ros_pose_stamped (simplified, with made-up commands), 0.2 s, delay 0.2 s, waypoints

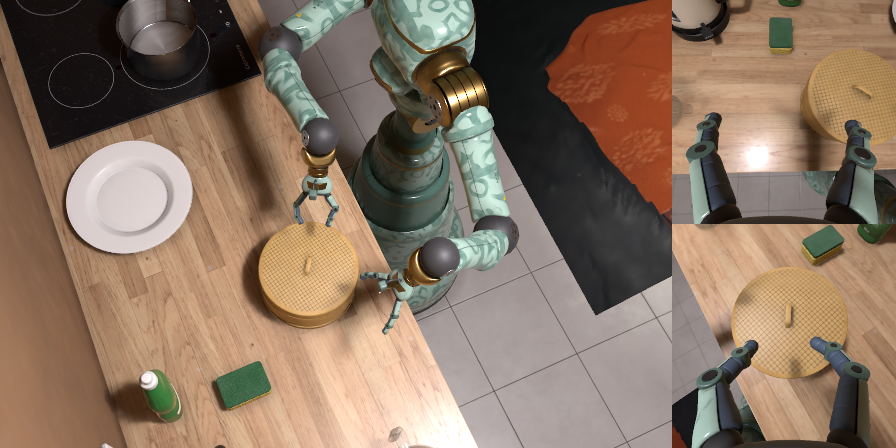R 363 250 191, 31 56 -77, 88 -48 0, 41, tips 0 -26 97, 0 26 97. L 332 451 212, 63 -4 -78, -6 -100 0, 83, tips 0 54 94, 0 -54 94. Camera 595 822 1587, -17 -36 -92, -92 40 2
right_pose: {position: {x: 0.3633, y: 0.2504, z: 0.1905}, orientation: {x: -0.810, y: -0.479, z: -0.293, w: 0.172}}
right_gripper: {position: 0.0414}
right_thumb: {thumb_x: 0.0000, thumb_y: -0.0263, thumb_z: 0.0967}
right_index: {index_x: 0.0000, index_y: 0.0260, index_z: 0.0969}
left_pose: {position: {x: 0.3318, y: 0.4506, z: 0.2123}, orientation: {x: 0.942, y: -0.027, z: 0.334, w: 0.010}}
left_gripper: {position: 0.0832}
left_thumb: {thumb_x: 0.0000, thumb_y: 0.0545, thumb_z: 0.0937}
left_index: {index_x: 0.0000, index_y: -0.0539, index_z: 0.0943}

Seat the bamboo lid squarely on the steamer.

right_pose: {position: {x: 0.3449, y: 0.2279, z: 0.2113}, orientation: {x: -0.810, y: -0.478, z: -0.293, w: 0.171}}
right_gripper: {position: 0.0412}
right_thumb: {thumb_x: 0.0000, thumb_y: -0.0265, thumb_z: 0.0959}
right_index: {index_x: 0.0000, index_y: 0.0252, index_z: 0.0968}
left_pose: {position: {x: 0.3318, y: 0.4503, z: 0.2122}, orientation: {x: 0.941, y: -0.023, z: 0.336, w: 0.008}}
left_thumb: {thumb_x: 0.0000, thumb_y: 0.0545, thumb_z: 0.0939}
left_index: {index_x: 0.0000, index_y: -0.0540, index_z: 0.0943}
